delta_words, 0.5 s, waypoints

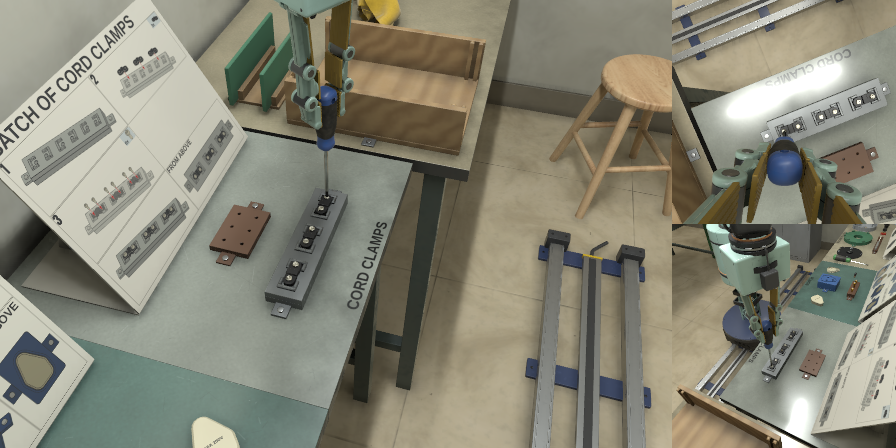R -18 517 746, 0 100 0, -73 0 -68, 32. Camera 726, 0 71 70, 100 0 0

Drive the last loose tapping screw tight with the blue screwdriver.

R left 1 up 7 near 3 ccw 35 close 32
